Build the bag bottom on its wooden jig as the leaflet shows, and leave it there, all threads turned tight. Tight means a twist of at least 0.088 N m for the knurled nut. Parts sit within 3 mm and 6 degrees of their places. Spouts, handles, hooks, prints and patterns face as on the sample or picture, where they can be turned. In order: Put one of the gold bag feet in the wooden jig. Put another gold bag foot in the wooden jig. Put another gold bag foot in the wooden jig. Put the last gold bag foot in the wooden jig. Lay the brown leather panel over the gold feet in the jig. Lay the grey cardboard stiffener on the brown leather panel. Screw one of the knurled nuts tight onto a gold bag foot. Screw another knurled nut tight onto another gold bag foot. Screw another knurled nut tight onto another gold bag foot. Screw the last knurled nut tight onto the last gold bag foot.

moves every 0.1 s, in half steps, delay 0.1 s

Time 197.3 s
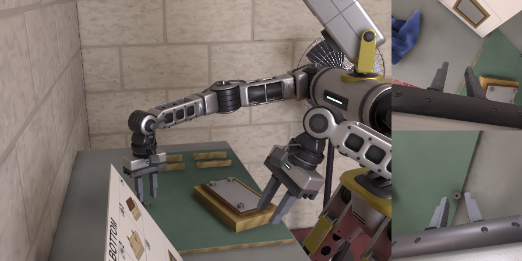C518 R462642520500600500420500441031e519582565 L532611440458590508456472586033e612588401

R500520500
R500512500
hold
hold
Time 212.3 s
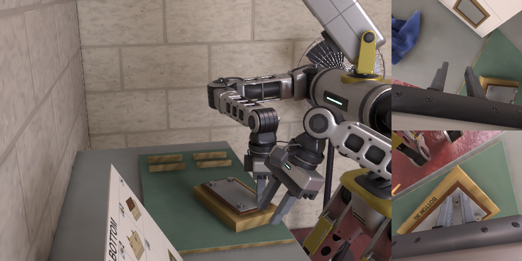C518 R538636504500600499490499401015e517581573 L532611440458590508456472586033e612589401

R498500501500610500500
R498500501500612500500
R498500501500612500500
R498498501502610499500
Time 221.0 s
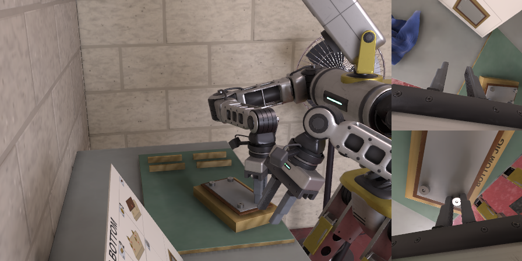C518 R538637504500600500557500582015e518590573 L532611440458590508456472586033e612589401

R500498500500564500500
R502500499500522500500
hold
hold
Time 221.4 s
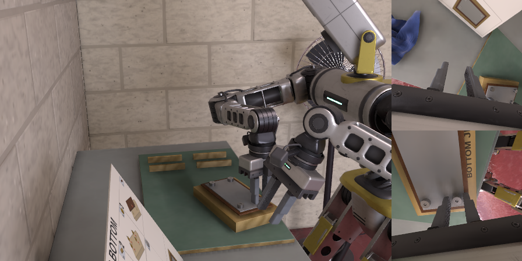C518 R538636504500600499585500553025e519592573 L532611440458590508456472586033e612589401

hold
R500500500500454500500
R500500500500408500500
R500500500500392500500
R500500500500390500500
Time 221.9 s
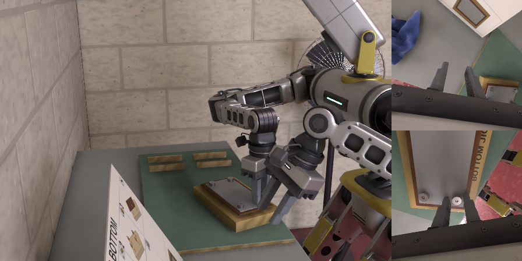C518 R538636504500600499562500579025e518590573 L532611440458590508456472586033e612589401

R498500501500390500500
R498500501500390500500
R500500500500390500500
R500500500500390500500
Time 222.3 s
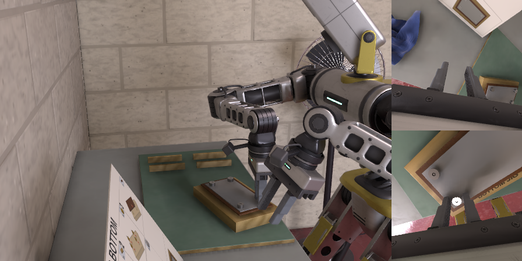C518 R538636504501600500483500599025e518587573 L532611440458590508456472586033e612589401

R500500500498388501500
R500500500498388501500
R500500500500390500500
R500500500500390500500
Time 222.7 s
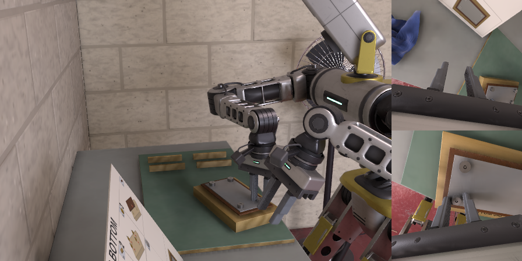C518 R538637504500600500415500553025e517585573 L532611440458590508456472586033e612589401

R500500500500390500500
R500500500500390500500
R500500500500390500500
R500500500498390501500
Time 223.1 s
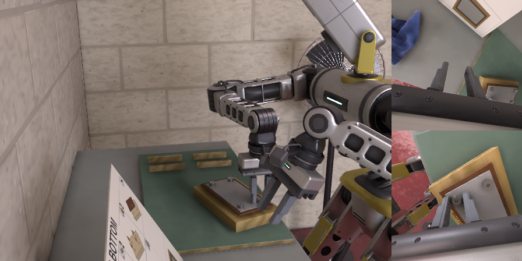C518 R538637504500600500404500473025e517583573 L532611440458590508456472586033e612589401

R500500500498390501500
R500500500500390500500
R500500500501390502500
R500500500501390502500
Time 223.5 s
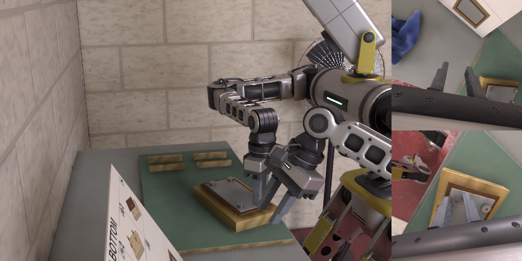C518 R538637504500600499446499416025e517581573 L532611440458590508456472586033e612589401

R500500500500390500500
R500500500500390500500
R500500500500390500500
R500500500500390500500
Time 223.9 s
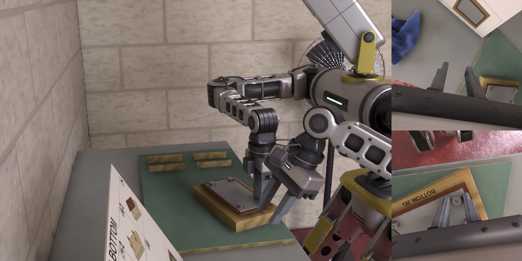C518 R538637504500600499526499403025e517580573 L532611440458590508456472586033e612589401

R500500500500390500500
R500500500500388500500
R500500500500388500500
R500500500500398500500
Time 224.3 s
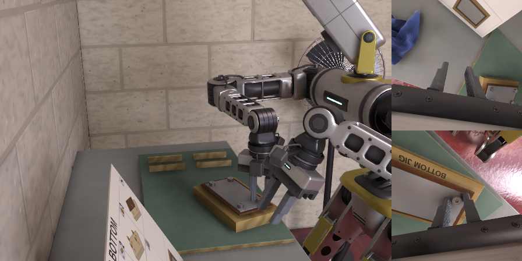C518 R538637504500600499593499464025e517579573 L532611440458590508456472586033e612589401

R500498500498436501500
hold
R500500500
R500500500500500500475
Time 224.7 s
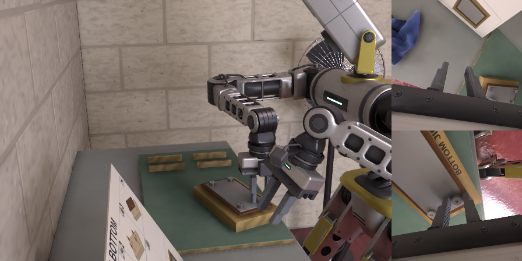C518 R538636504500600499599500513025e517578574 L532611440458590508456472586033e612589401

hold
R500500500
hold
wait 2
R500500500500544500500
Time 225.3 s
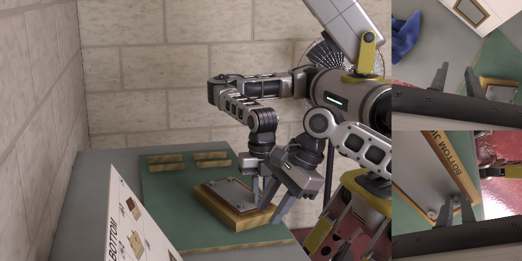C518 R538636504500600499599500513015e517578574 L532611440458590508456472586033e612589401

R500500500502588499500
R500500500502602499500
R500500500500604500500
R500500500500604500500
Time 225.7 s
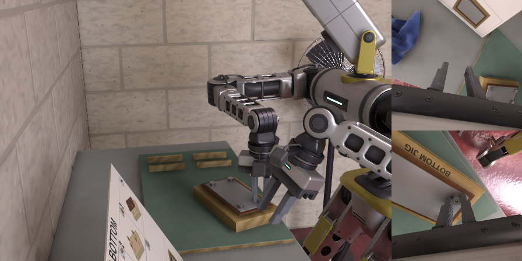C518 R538636504500600499593500462015e517579573 L532611440458590508456472586033e612589401

R500500500500604500500
R500500500500604500500
R500500500499604498500
R500500500499604498500
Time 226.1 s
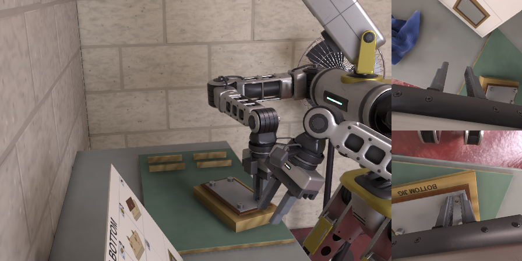C518 R538636504499600500538500408015e517580573 L532611440458590508456472586033e612589401

R500500500499604498500
R500500500500604500500
R500500500500604500500
R500500500499604498500
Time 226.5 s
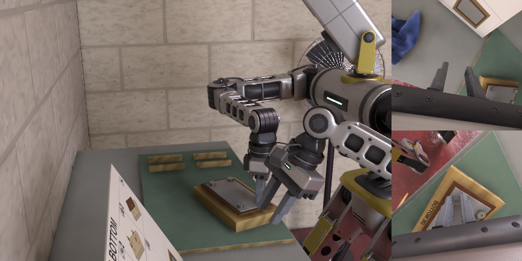C518 R538636504499600500462500408015e517581573 L532611440458590508456472586033e612589401

R500500500499604498500
R500500500500604500500
R500500500500604500500
R500500500500606500500
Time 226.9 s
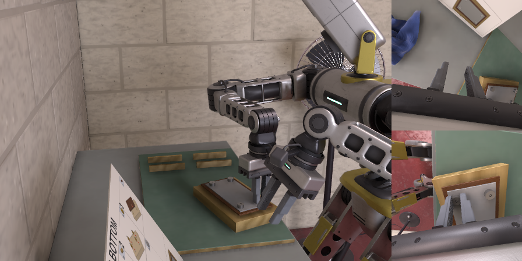C518 R538637504500600500408500461015e517583573 L532611440458590508456472586033e612589401

R500500500500606500500
R500500500500604500500
R500500500500604500500
R500500500500606500500
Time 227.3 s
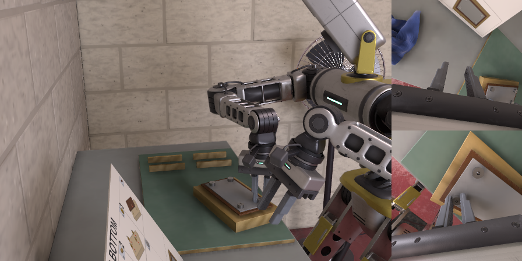C518 R538637504500600500407500538015e517585573 L532611440458590508456472586033e612589401

R500500500500606500500
R500500500500606500500
R500500500499606498500
R500500500499604498500
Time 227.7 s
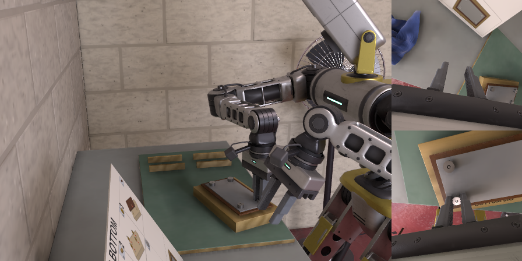C518 R538637504500600500461500592015e518587573 L532611440458590508456472586033e612589401

R500500500500604500500
R500500500502606499500
R500500500502600499500
R500500500500564500500
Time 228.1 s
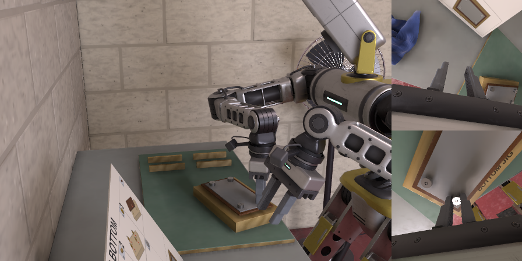C518 R538637504500600499537500593015e518589573 L532611440458590508456472586033e612589401

hold
hold
hold
R500500500500502500510
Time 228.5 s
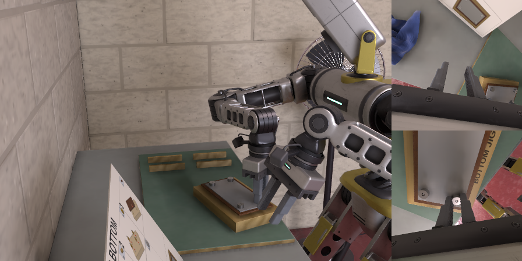C518 R538637504500600500561500579015e518590573 L532611440458590508456472586033e612589401

hold
hold
hold
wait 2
R500486500
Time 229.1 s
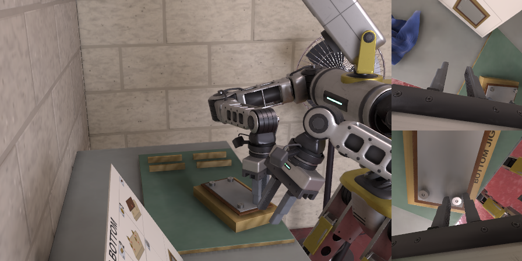C518 R538637504500600500561500579025e518590573 L532611440458590508456472586033e612589401

R500470500500500500503
R499450506497498502500
R495434513495494506506e489450520
R489436522489486512500e490448534
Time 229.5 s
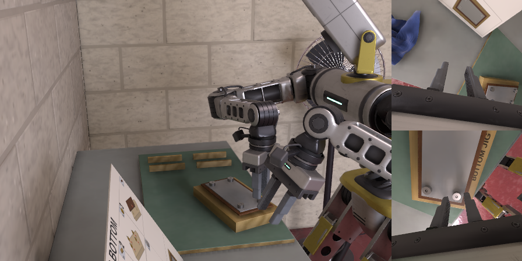C518 R538630504500600499561501579028e518587573 L532611440458590508456472586033e612589401

R488450528485482518506
R487462534485480520500
R485468535485480520506
R485470535484480519500
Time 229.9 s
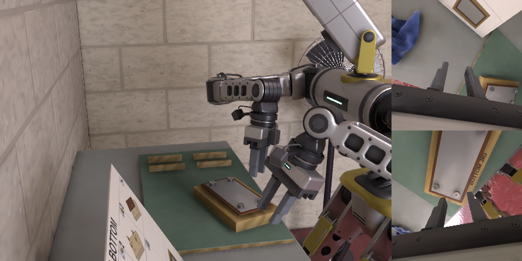C518 R536619510488599488550516585040e516579583 L532611440458590508456472586033e612589401

R487470534484480519504
R490476527487484516500
R492482520491488511500
R495490511496492505500
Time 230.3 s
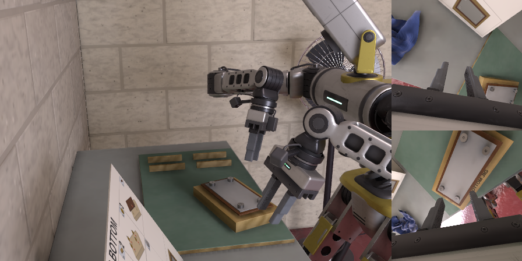C518 R533612518477594474534532588050e517577596 L532611440458590508456472586033e612589401

hold
R500500500500500500500
hold
hold
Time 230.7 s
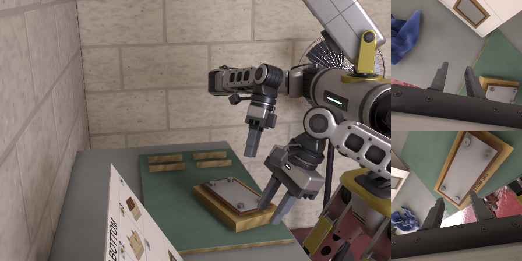C518 R532611519476593472530535589050e518577599 L532611440458590508456472586033e612589401

hold
hold
hold
hold
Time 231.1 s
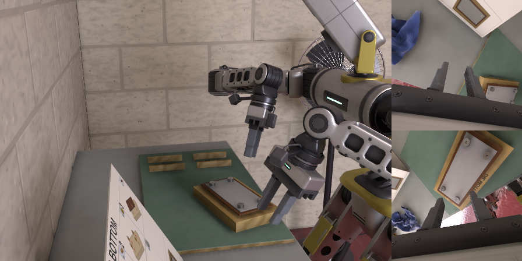C518 R532611519475593472530535589050e518577599 L532611440458590508456472586033e612589401

hold
hold
hold
hold
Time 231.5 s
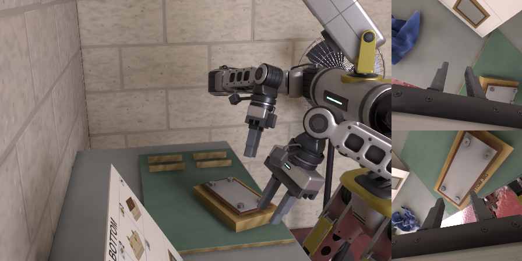C518 R532611519476593472530535589050e518577599 L532611440458590508456472586033e612589401

done
